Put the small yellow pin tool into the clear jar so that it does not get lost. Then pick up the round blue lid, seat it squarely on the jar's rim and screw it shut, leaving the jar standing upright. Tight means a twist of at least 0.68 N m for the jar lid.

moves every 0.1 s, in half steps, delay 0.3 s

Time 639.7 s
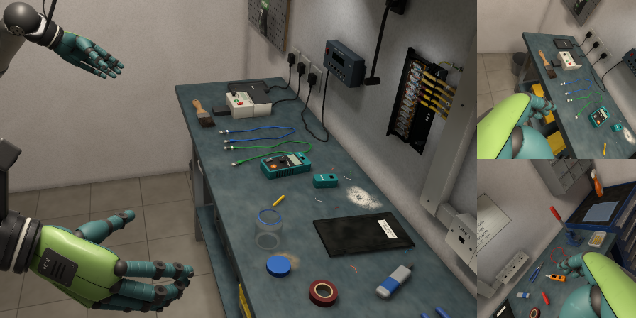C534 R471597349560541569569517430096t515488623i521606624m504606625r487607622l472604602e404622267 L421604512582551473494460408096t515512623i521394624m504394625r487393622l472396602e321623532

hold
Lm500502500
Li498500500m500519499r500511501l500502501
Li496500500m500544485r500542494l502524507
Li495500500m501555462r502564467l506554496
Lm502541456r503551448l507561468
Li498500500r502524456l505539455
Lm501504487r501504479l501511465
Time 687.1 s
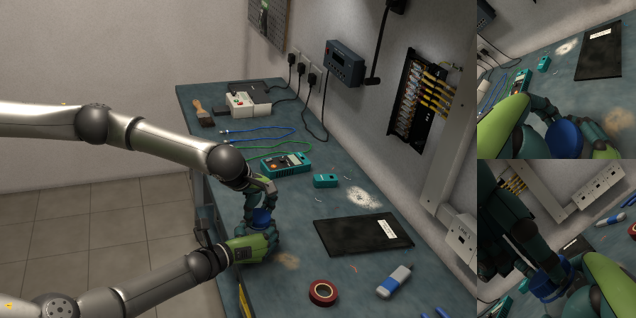C534 R516680455529516594595487473034t515515623i521567624m504561625r487566621l472588610e426650358 L514669446501600499435500424048t514486624i524422625m506423625r490457556l478458551e420620467

hold
hold
L502502500500514500500
L502502500502538500500
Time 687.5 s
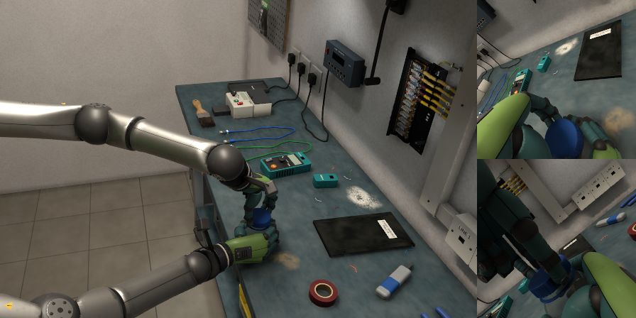C534 R516680455529516594595487473034t515515623i521567624m504561625r487566621l472588610e426650357 L514669446501600499435500424049t515486624i523422625m506423625r490457556l478458551e420620467

Rt500524497i499486497m500490496r501493498 L501504502500564500500
Rt500528495i499484496m500489495r501492497 L502504500500582500500
Rt500526496 L502504500500590500500
Rt500522497i500487497m501491496r501493498 L502504500500592500500
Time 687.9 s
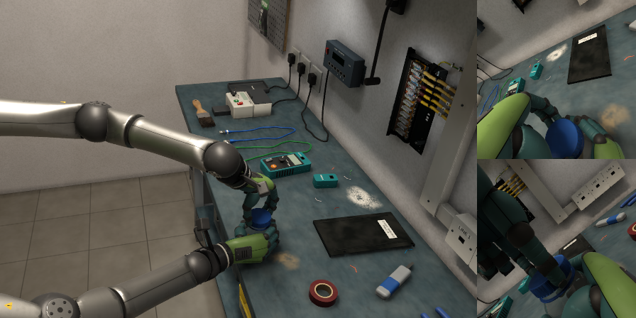C534 R516680455529516594595487473034t515515623i521567624m504561625r487567621l472588610e426650358 L514669446500600500421500438048t517486624i523422625m506424625r490457556l478458551e419621471

Rt501527495i500484495m501489495 L500504500498592500500t501456486
Rt501531494i500483495r501492497 L500504500498592500500
L500504498500592500500
Rt501527496i499486497 L502504499500594500500
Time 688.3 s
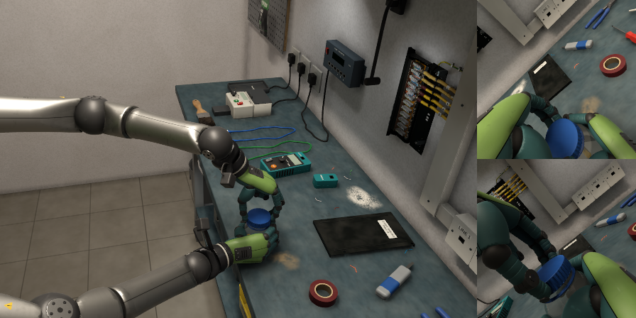C534 R516680455529515594595487473034t515515623i521567624m504561625r487566621l472588610e426650358 L514670446499600500400499500048t518486624i523422625m506424625r490457556l478458551e414623484

Rt500522498i499489498m500491496r501493498 L502504500500590500500
L499506498498562500500
Rt500525497i499486497
Rt501530494i499484496m501489495 L498504500500504500500t501457486
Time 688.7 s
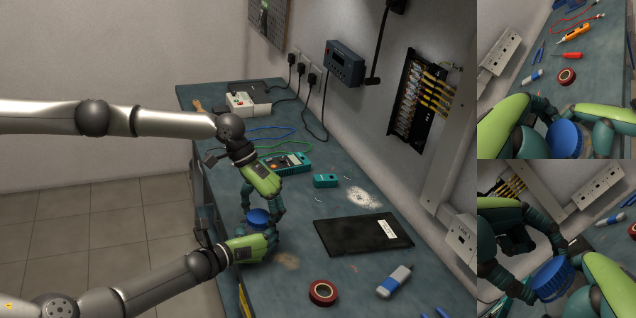C534 R516680455529515594595487472034t515515623i521567624m504561625r488567621l472588610e425650358 L515670446499600500428499570048t517486624i523422625m506424625r490457556l478458551e417622477

Rt502535492i499482495m501488495r500492497 L500504500
Rt502536491i499481494 Lt500462490i499520496m500517495
Rt502534492r500491497 Lt500484498i499508499m500507498
Rt501529495i499483496r501492497 Lt501500500i500499500m500500501
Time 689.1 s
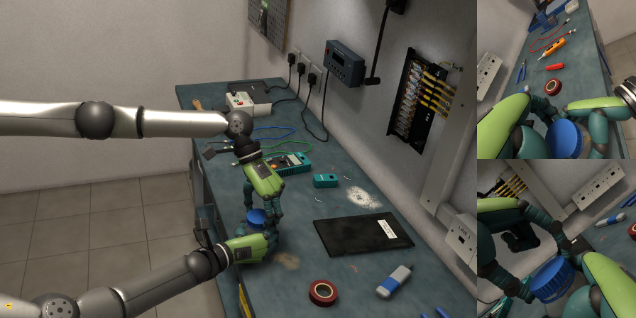C534 R516680455529515594595487472034t514516623i521567624m504561625r488567621l472588610e425650358 L515670445500600499436501577048t516486624i523422625m506424625r490457556l478458551e418621474

Rt502532493i499482495m500487494r501491497 Lt501501500m500499500
Lt501501500i500498500m500499500
Rt502533492i499481494 Lt500501500i500498500m500498500
Lt500504500i500496500m500496500r500500501
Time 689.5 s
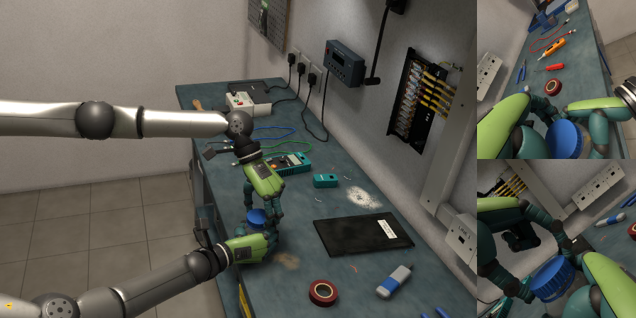C534 R516680455530515594595486472033t515516623i521567624m504561625r488567621l472588610e425650358 L515670445500600499436501577052t516489624i523420625m506422626r490457556l478458551e418621473

Lt500509500i500491500m500489500r500503503l500500503
Rt502531494i499483496 Lt499507500i500488500r500502506l501502505
Rt500522497i499487497m501490495r501492497 Lt499503500i501488500m501494500r500501504l501503504
Rt500524497i499486497 Lt499499500i501489499m501499500r500500503l501502504
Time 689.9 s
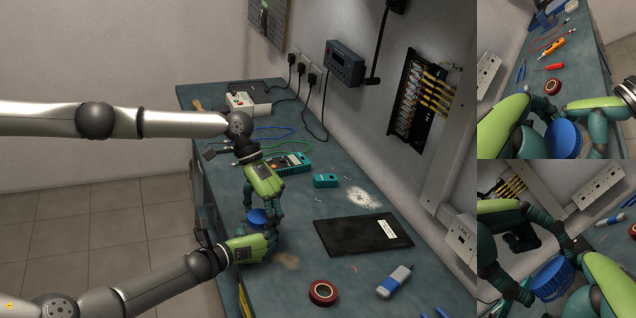C534 R516680455529515594595487472032t515517622i521567624m504561625r488567621l472588610e426650358 L515670445500600500436500577061t516493624i523417625m506417626r490458557l478458552e418621473

Rt500525496i499485496 L500502500502482500500r500500502l500500503
Rm501490496r501493498 L501500502502458500500i500501500m500501500r500500502
Rt501530494i500483496m501489495 L500500502500440500500t500499500i500505501r500500502l500500502
Rt501534492i500481495m500488495r501492497 L498500500498426500500i500507501r500500502
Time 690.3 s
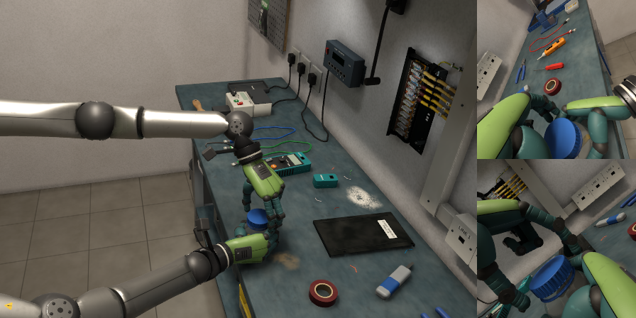C534 R516680455529515594595487473034t515515623i521567624m504561624r488566621l472588610e426650358 L515670445500600500432500573073t515495624i524404625m507411626r490460562l479461557e418622475

Rt501531494i499483496m500489495 L499498498498420500500i500505500r500500502
Rt500521497i499487497m500491496r500493498 L500500498498416500500i500503500r500500502l501500501
Rt500520498i499488497 L500500498500414500500
Ri499487497 L500500500500412500500
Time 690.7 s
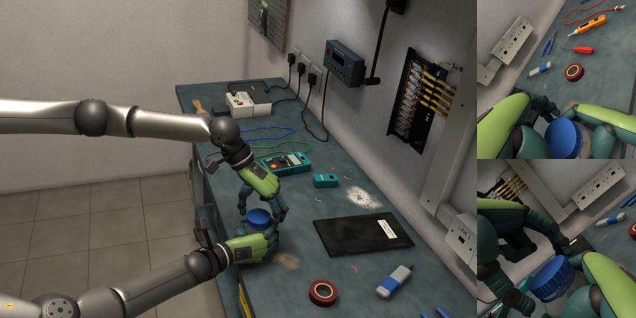C534 R516680455529516594595487473032t515517622i521567624m504561625r488567621l472588610e426650358 L514670446500600500405500530069t515495624i524411626m506412626r490460565l478461559e413625485

L500498500498408500500
Rt500525496i499487497 L500500500500408502500
Rt501529495i500485497m501489496r501492497 L500500500500406502500
Rt501533493i499483495m501488495 L500500498500408500500
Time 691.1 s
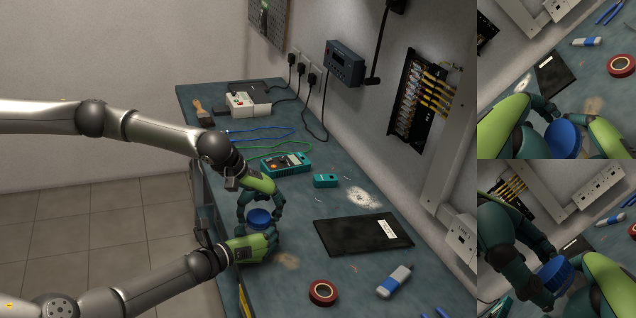C534 R516680455529515594595487473035t515515623i521567624m504561625r487567621l472588610e426650358 L514670445500600499403500474068t515495624i524412626m506412626r490460566l479461560e414625482

Ri499482495 L499502498500420502500
L499502498501456502500
Rt501530494i499484496m500489495
Rt500521498i500488498m500491496r501493498
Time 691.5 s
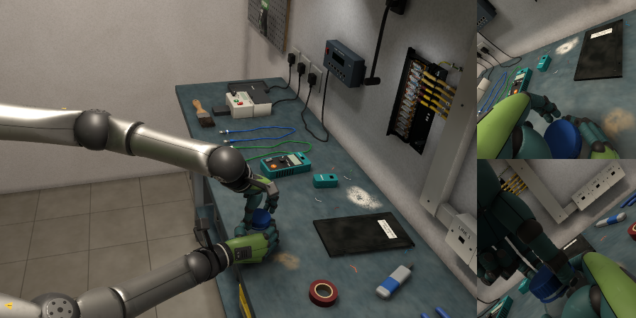C534 R516680455529516594595487473033t515516623i521567624m505561625r488566621l472588610e426650358 L515670445501600499447500415068t515495624i524412626m506412626r490460566l479461560e422622460

Rt500525497i500486497m500490496 Lt500496500i500503500m500505500
Rt501530494i499483495m500489495r501492497 Lt500495500i500504500
Ri499483495 Lm500505500
Rr500492497 Lt500496500i500504500m500505500
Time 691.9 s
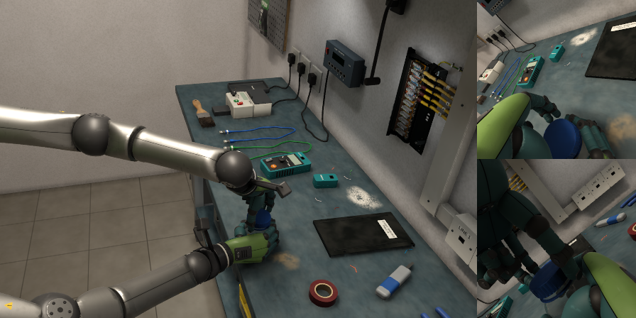C534 R516680455529516594595487473035t515515623i521568624m504561625r488567621l472588610e426650358 L514670445501600500452500412067t515494624i524412626m506413626r490460566l479461560e422621457

Rt502534492i499482495m501488494 Lt500496500i500504500m500505500
Rt501528495i499485496m501489495 Lt500496500i500504500m500505500
Rt500525496i499486497m501490496 Lt500501500i500505500m500506500
Rt501529495i499484496m500489495 Li500505500m500501500
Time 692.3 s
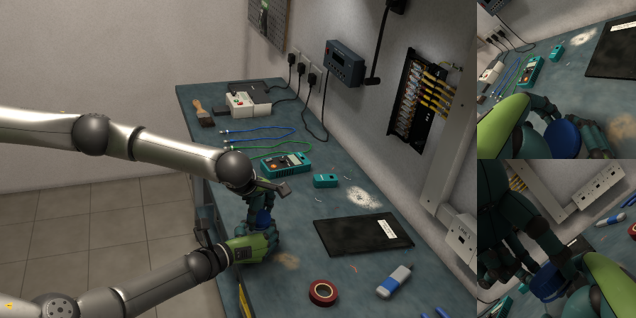C534 R516680455529516594595487473033t515516623i521567624m504561625r488567621l472588610e426650358 L514670445501600500452500412057t515489624i524417626m506419626r490460566l479461560e422621457

Rt501532494i499483496 Li500505500
Rt502534492i499481494m501488494r501491497 Lt500487499i499505499m500506498r500500499l500500499
Lt502470495i499512498m499515496r500500497l500500497
Ri499481495 Lt503457488i498520496m499521493
Rt501531494i499483496m500489495 L498500500500508500500t503457487i498520495m499521493r500500497
L500500500500526500500t503457487i498523495m500523493r500500497l501500498
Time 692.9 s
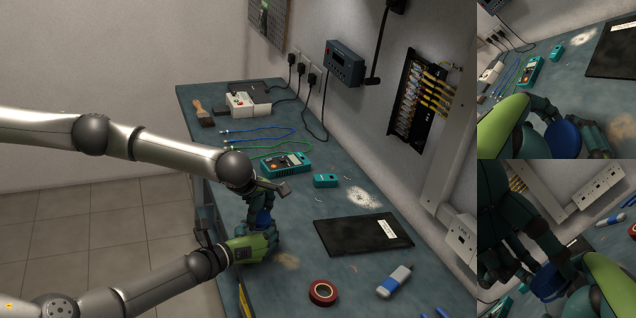C534 R516680455529515594595486473032t515517622i521567624m505561624r487566621l472588610e426650358 L514670445500600500452500412051t515488624i524422625m506422625r490460565l479461559e422621457

Rt501533493i499481495m500488495 L500498502500544500500l501499498e488508565
L500498502500562500500r500500497l501499498e481510582
L500498502500574500500l500500498e477512585
L500498500498580500500m499523492r500499497l500500498e475512576
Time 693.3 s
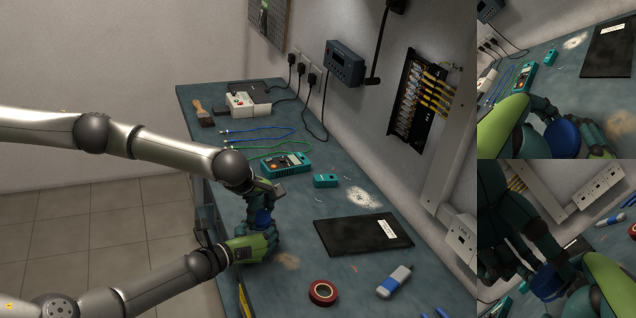C534 R516680455530515594595486472033t515516623i521567624m504561624r487566621l472588610e425650358 L514670445500600500437500423049t517486624i524422625m506422625r490460561l479460556e421622464

L502498500498580500500e475508566
L500498500500580498500t501457486r500499498l500499498
L500498502500580498500
L500498502498580500500
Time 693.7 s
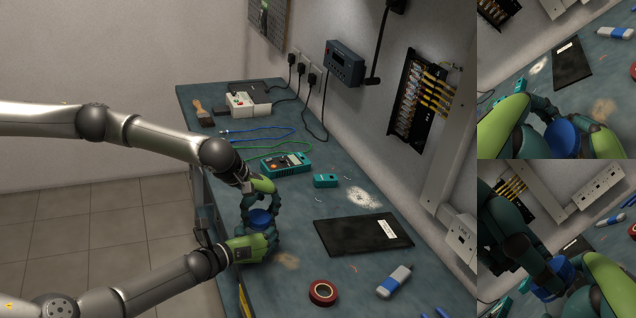C534 R516680455530516594595486472033t515516623i521567624m504561625r487566621l472588610e425650358 L514671445499600500407499462049t517486624i524422626m506422626r490459558l479460553e417624477

L501498502498580500500r499499499l500499499
L500500500498580500500
L500500500500580500500
L500500500500578500500r500499499
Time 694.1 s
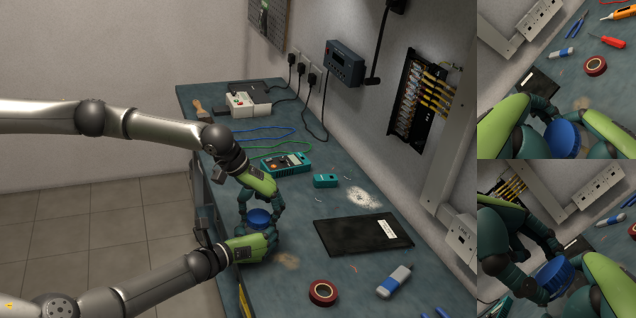C534 R516680455530516594595486472033t515516623i521567624m504561625r487566621l472588610e425650358 L514671445499600500402499520049t516486624i524422626m505422626r490459557l479459552e413626485

L500500500498568500500
L498500500498538500500
hold
hold
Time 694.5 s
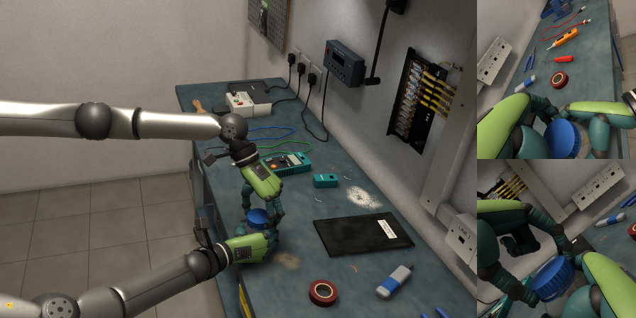C534 R516680455530516594595487472033t515516623i521567624m504561625r487566621l472588610e425650358 L514671445499600500433500574049t516486624i524422626m505422626r490458556l478458551e418623475

hold
Lt500472494i498515498m501516496
Lt500493499i500503499m500504499
Lt500501500i500499500m500499500
Lt500501500i500499500m499499500
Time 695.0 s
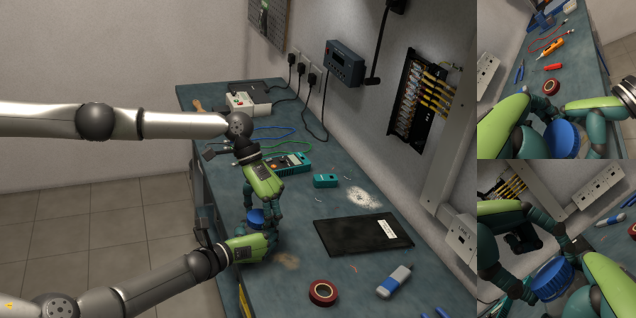C534 R516680455530516594595486472033t515516623i521567624m504561625r487566621l472588610e425650358 L514671445499600499437500578048t515486624i524423626m505422626r490457556l478458551e418622473

Lt500501500i500499500m500499500
Lt500502500i500498500m500498500
Lt500507500i500493500m500494500r500501502l500501501
Lt500509500i500488500m500488500r500502506l500500503
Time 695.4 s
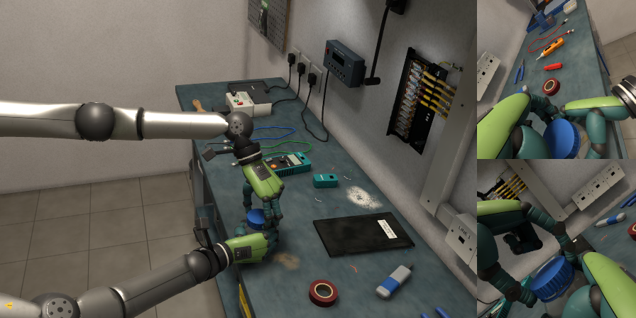C534 R516680455530516594595487472033t515516623i521567624m504561625r487566621l472588610e425650358 L514671445499600499437500577053t515489624i524420626m505420626r490457556l478458551e418622473

Lt500505500i500487499m501488499r500501505l500501504
Li499488499m501489499r500501503
L502502499500492500500t500499500i499489499m501492499r500500502l501503504
L502500499502468500500i500490499m500501500r500500502l501502503
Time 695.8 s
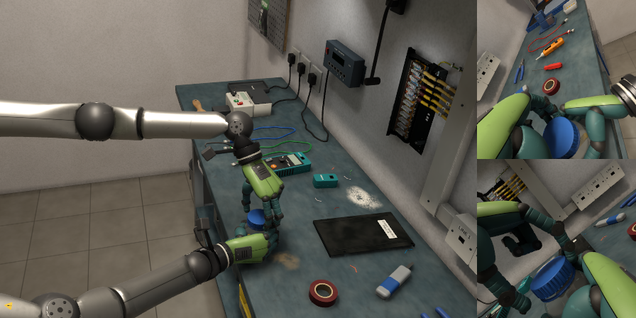C534 R516680454529515594595487473033t515516623i520568624m504561625r487566621l472588610e426650357 L514670446499600499437500577068t515496624i524414626m506411625r490459560l478459554e418622473

L502500499502442500500m500506501r500500502l501501503
Rt500533493i500481495 L500502500500428500500i500502500r500500502
L500500500499424498500i500508501m500504500r500500502l500500502
L500500498498420500500r500500502
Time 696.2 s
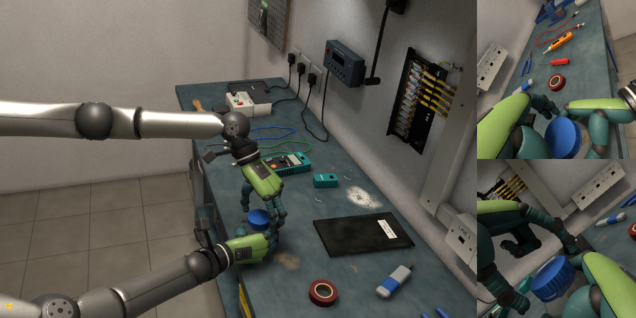C534 R516680455529515594595487473033t515517623i520568624m504561625r487566621l472588610e426650357 L514670446499600500425499566075t515495624i523404625m506406625r490459563l479461557e417624477

Rt499527495i499485496m500490495 L500498498500414500500i500505500r500500502
L500498498500410500500
L500500498498404500500
Rt500529495i499484496m500489495 L502500500500394502500e530486429
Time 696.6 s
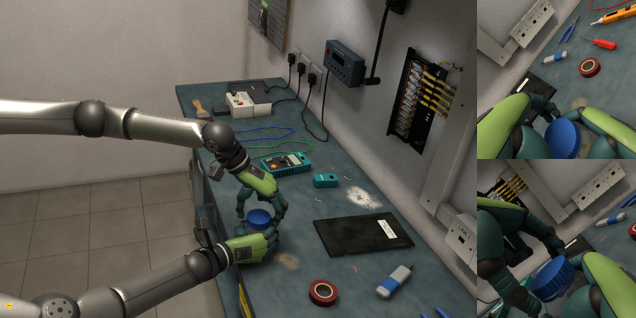C534 R516680455529516594595487473033t515516623i522567624m505561625r487567621l472588610e426650358 L514670445500600500400500505069t515495624i523411625m506412625r490460565l478461560e413626484

Rt501533493i499482495m500488495 L500500500500390502500e537476402
L500498498500398500500
Rm501488495 L499500498502436500500
L497500497501474502500
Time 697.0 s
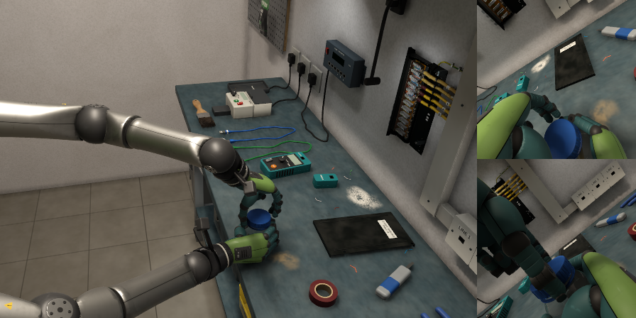C534 R516680455529516594595487473033t514516623i521567624m504561624r487566621l472588610e426650358 L515670445501600499424500435068t515495624i523412625m506412625r490459566l478461560e419623470

hold
Lt500497500i500504500m500503500
L500500500t500495500i500506500m500505500
Li500506500m500505500
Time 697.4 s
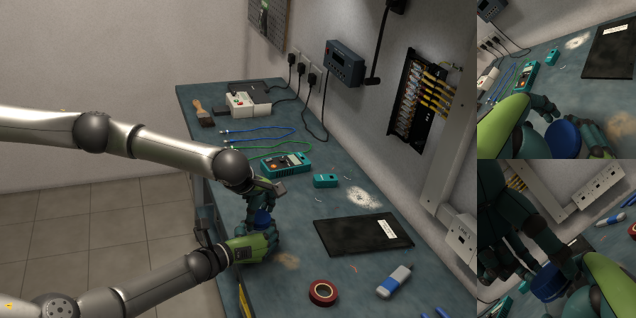C534 R516680455529516594595487473032t514516623i522567624m504561624r487567621l472588610e426650358 L514670445501600500446500416068t515495624i523412625m506412625r490459566l478461560e422621460

Lt500495500i500505500m500505500
Lt500496500i500505500m500505500
Lt500496500i500505500m500505500
Lt500496500i500499500m500505500
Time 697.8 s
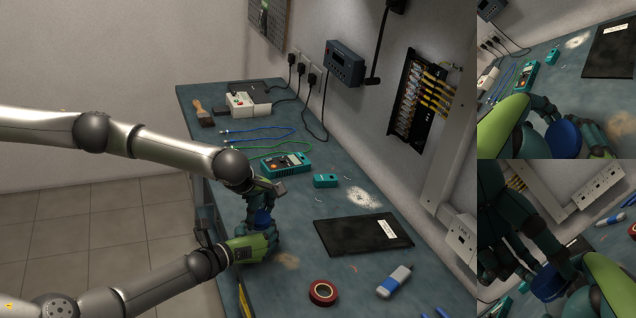C534 R516680455529516594595487473033t514516623i522567624m504561624r487567621l472588610e426650358 L514670445500600500446500416057t515490624i523418625m506417625r490459566l478461560e422621460

Lt500493500i500503500m500503500
Lt501476497i499511499m500510498r500500498l501499498
Lt503462490i498520497m499517495r500500497
L502502500500504500500t503458487i498522495m499520493l501500497
L502500500500520500500t503457486i498524495m499523493r500500497l501500497
L501500502500538500500r500500497
L501500502500556500500r500500497l500500498
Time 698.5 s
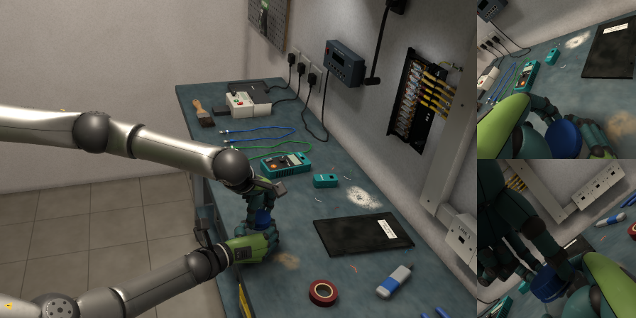C534 R516680455529516594595487473033t514516623i522567624m504561624r487567621l472588610e426650358 L514670445500600500446500416050t515486625i524421625m506421625r490459564l479460558e422621460

L502500500500570500500r500500497l500500498
L501500502500574498500e476508572
L500500502500576498500m501521493r500499497l500499498e476504564
L500500500500576500500e479504550
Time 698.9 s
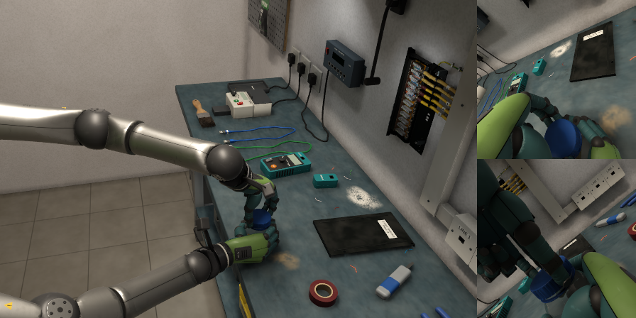C534 R516680455529516594595487473033t514516623i522567624m504561625r487567621l472588610e426650358 L514670445500600500421500438049t516486625i524422625m505422625r490460560l479460555e418624473

L502500500498576500500
L502500499498576500500t496457486r499499498l500499498
R500500500500500500500t502532493r501490496 L500500502502488500500
R500502498 Lt490457485m501518494r500499499
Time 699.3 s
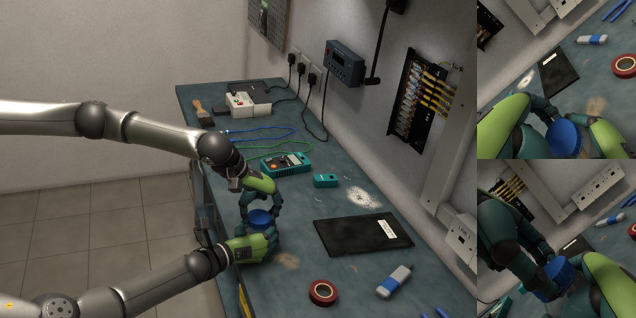C534 R516680455530515594595487472032t515516623i521567624m504561624r487567621l472588610e425650358 L514670446499600500401499490048t522486625i523421625m505423625r490459558l479460553e414625483

Ri499486497m500493497l500499500
hold
L501502504500500500500
L501502504500502500500t500457486m499521493r499499500
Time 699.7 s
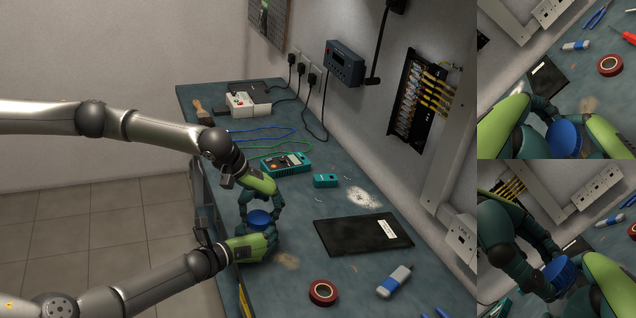C534 R516680455531515594595486471028t515518623i522564623m504557623r488563619l472588610e425650358 L514670445499600500400499492049t517486625i524422625m506422625r490458556l478459551e414625483

Rt501533492i498485496l500502499 L501502504500510500500
L501502504502518499500
L501502504502522499500
L501502504500522500500
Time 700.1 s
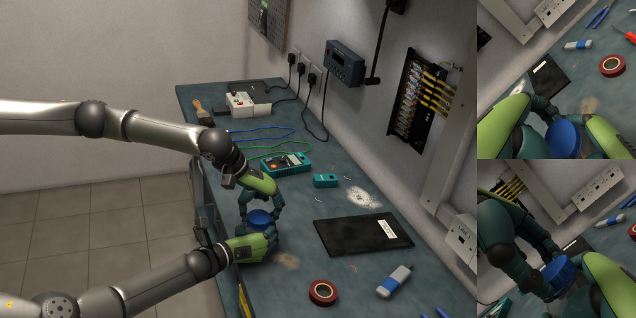C534 R516680455531516594595486471029t516517623i522565624m504557623r488562619l473586610e425650358 L514670445499600499400499491049t516486624i524422625m507422625r490458556l478459551e414625483

L501502504500522500500
L499502504500522498500t494457486
Rt500533492r500495498l501503499 L500502502500518498500
L500502502500514500500t491457486
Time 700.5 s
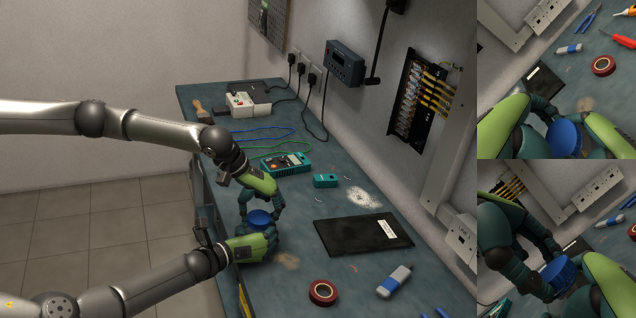C534 R516680455531515594595486471028t516517623i521565623m504557623r488562619l472586610e425650359 L514670445499600500400499505049t521486624i523421625m506423625r490457556l478459551e413626484

L500500502500512500500
L500500502500512498500t489457486
Rm501494498 L500502502500512498500
L500502500500512500500
